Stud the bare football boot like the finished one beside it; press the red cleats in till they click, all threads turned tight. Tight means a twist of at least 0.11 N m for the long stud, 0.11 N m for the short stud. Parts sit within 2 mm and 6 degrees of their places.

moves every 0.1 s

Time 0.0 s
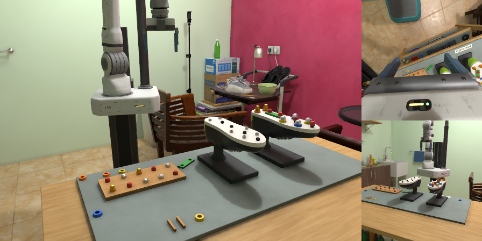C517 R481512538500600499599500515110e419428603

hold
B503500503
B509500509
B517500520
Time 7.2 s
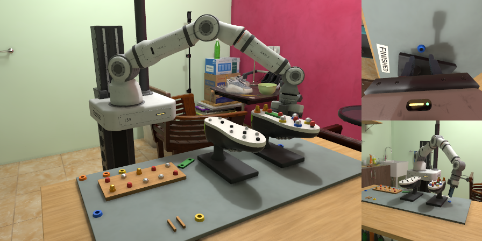C517 R599592502486598485575500434034e528489532

hold
R500507501
R500515501
R500518500
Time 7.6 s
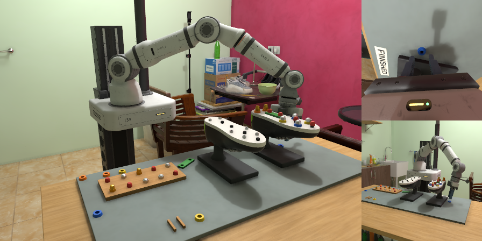C517 R599596503486598485575500434034e529491532

R500516500
R500514500
R500512500
R500507500
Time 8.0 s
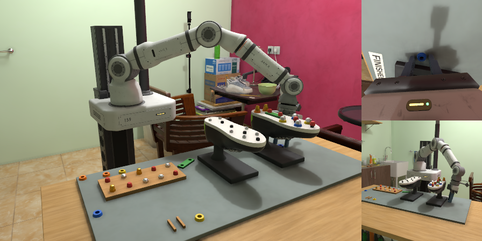C517 R599602503486598485575500434034e530495532

R500504500
R500502500
hold
R500501500500500500466
hold
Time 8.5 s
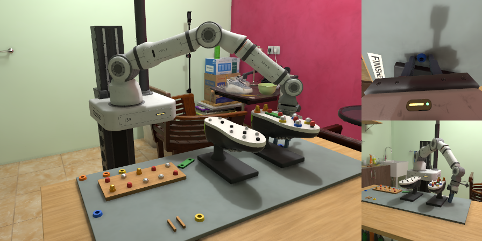C517 R599603503487598485575500434034e530496532

hold
hold
hold
hold
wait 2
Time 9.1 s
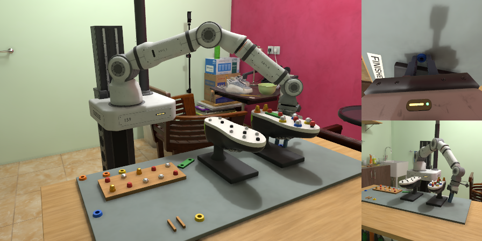C517 R599603503487598484575500434022e530496532

R499494500
R499487500
R500474500500499500500
R500464500500498500500
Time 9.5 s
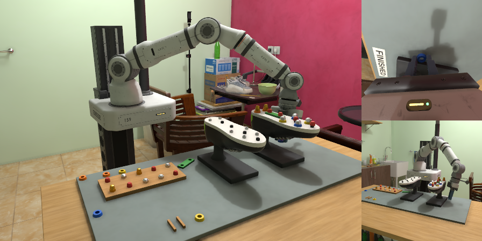C517 R599595503487598484576500435022e529492532

R500456500500497500500
R500452500500496501500
R500450500500495501500
R498451498500495500500
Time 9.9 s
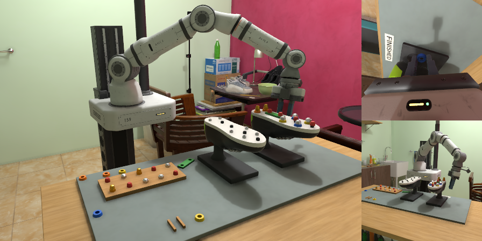C517 R599574502487598483580500440022e524481533

R492453492500495500500
R486458485500496500500
R478469476500496500500
R472480470500495500500
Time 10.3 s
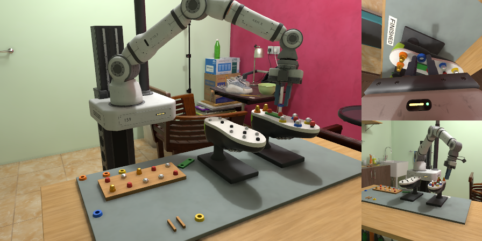C517 R592558494489598483584500445022e516469532

R468489466500495500500
R467496464500496500500
R466499464500496501500
R466499464500496501500
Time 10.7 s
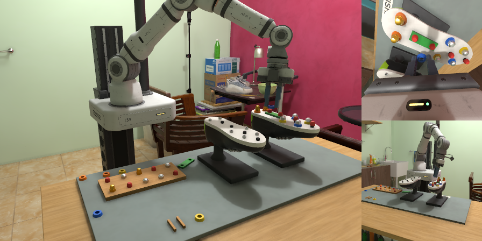C517 R578556478490598482587500451022e507462525

R466499464500495500500
R466499464500495500500
R466499464500496500500
R467500465500496500500
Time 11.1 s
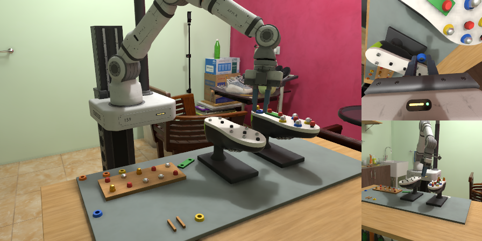C517 R563556462491598482590500457022e499457518

R470500467499495500500
R474501472499496500500
R481502480500497500500
R488503487500498500500
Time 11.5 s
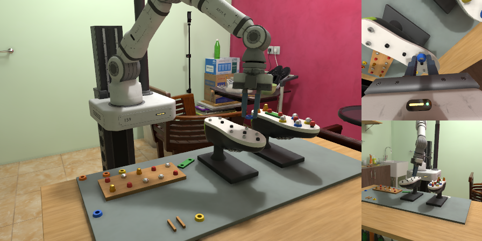C517 R553557451492598481593500463022e493455513

R495503494
R498502499
R500501501
hold
hold
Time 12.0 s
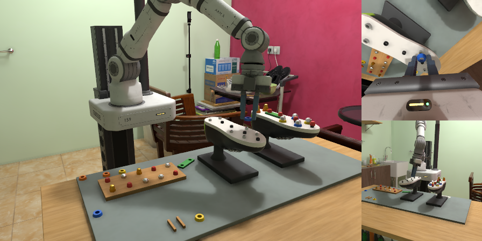C517 R553558450492598481593500463022e493456512

R500500500
hold
R498502499
R497505499
R498511500
R499515500
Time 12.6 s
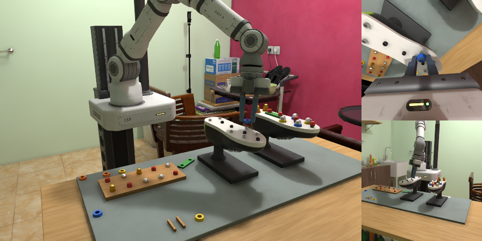C517 R552560450493598481593500463022e493456511

R500513500
R500508500
R500505501500499500500
R500505500
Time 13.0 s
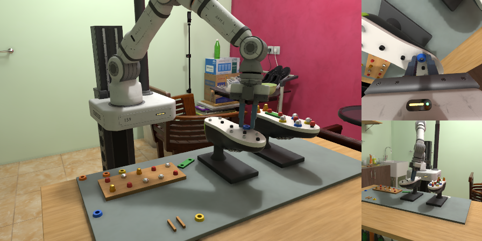C517 R552565450493598481593500463022e494458510

R500503500
hold
hold
R500501500500500500510
R500501500500500500508
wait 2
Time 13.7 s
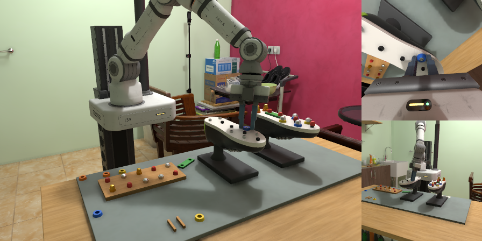C517 R552565450493598481593500464022e494458510

hold
hold
hold
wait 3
R500495500
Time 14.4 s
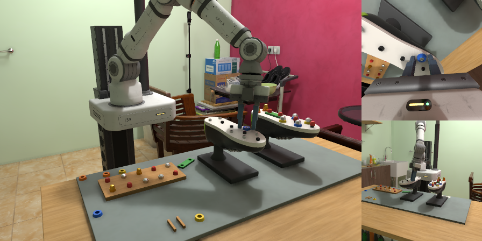C517 R552565450493598481593500464030e494458510

R498488501
R488481505501501500500
R476478510502502499527
R463484515503503499500
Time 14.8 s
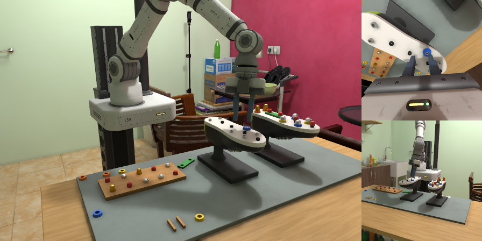C517 R547558452493598482593500462030e489452513

R453493518503504499500
R449503520504504499500
R449510520504504498500
R450515520504504498500
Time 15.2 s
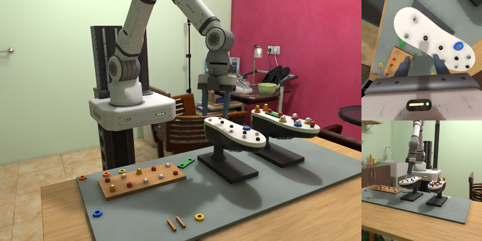C517 R525559459495599488590500457057e476443518

R452519519503504499500
R457527517503504499500
R464536515504504499500
R475545510504504498500
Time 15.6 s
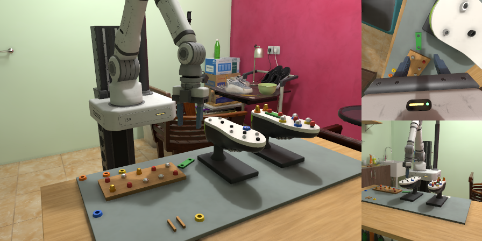C517 R506570466496600493588500452057e470441517

R486550506504504498500
R494548503503504498500
R499540502503504498500
R500528502502503499500
